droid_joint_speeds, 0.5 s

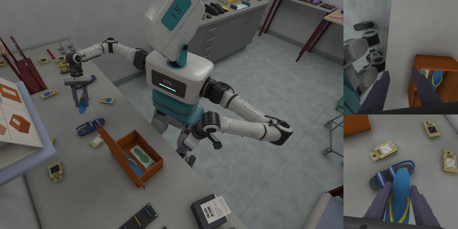R joints 117 106 -107 114 -76 73 -34, 393 -430 962, 41 34 -84, 66 -75 2, 42. L joints 102 71 -81 127 -65 88 -32, 336 211 1017, 0 -32 -95, 100 -1 1, 50. Torso joints 333. Base. Camera 738 348 1730, -58 -30 -76, -52 85 6

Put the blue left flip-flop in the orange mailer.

[0.02, -0.36, -0.11, 0.36, 0.14, -0.10, 0.03, 0.71, 0.00, 0.00, 0.00, 0.00, 0.00, 0.00, 0.00, 0.61, -0.001, 0.000, 0.000, 0.000]
